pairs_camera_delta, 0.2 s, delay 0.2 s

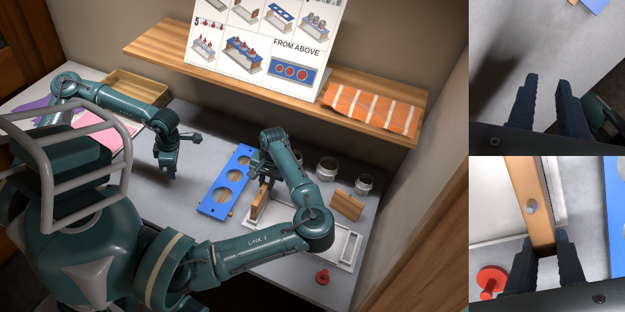R 102 93 1163, -2 67 74, -89 -35 29, 19. L -192 50 1141, -3 68 73, -2 73 -68, 20. Base. Camera 1012, 3 -68 -73

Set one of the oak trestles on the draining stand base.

R: position x=-1 y=+7 z=+8 rotation rx=-0.1 ry=-0.1 rz=+0.0 grip=-19 | L: position x=+0 y=+0 z=+0 | base forward=+0 left=+0 turn_left=+0.0
